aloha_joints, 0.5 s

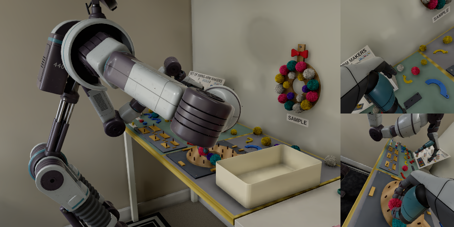R joints 57 75 -58 131 83 -48 -29, 448 -219 90, -1 0 -100, 26 96 0, 21, tips 21 39 153, 34 80 155, 8 80 154. L joints 40 17 -14 126 11 -102 21, 641 173 151, 0 1 -100, -100 0 0, 119, tips 21 14 152, 30 -130 154, 6 -130 154. Torso joints 481. Base. Camera -213 -1272 620, 42 86 -29, 89 -45 -5
[0.704, 0.302, -0.238, 2.194, 0.194, -1.783, 0.367, 1.00, 0.021, 0.014, 0.152, 0.030, -0.130, 0.154, 0.006, -0.130, 0.154, 0.990, 1.318, -1.010, 2.292, 1.448, -0.835, -0.498, 0.18, 0.021, 0.039, 0.153, 0.034, 0.080, 0.155, 0.008, 0.080, 0.154, 0.481, 0.000, 0.000, 0.000]

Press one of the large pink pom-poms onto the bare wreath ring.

[0.704, 0.302, -0.238, 2.193, 0.193, -1.782, 0.367, 1.00, 0.021, 0.014, 0.152, 0.030, -0.130, 0.154, 0.006, -0.130, 0.154, 0.968, 1.307, -1.023, 2.276, 1.426, -0.815, -0.515, 0.06, 0.024, 0.060, 0.146, 0.032, 0.068, 0.151, 0.008, 0.072, 0.150, 0.481, 0.000, 0.000, 0.000]
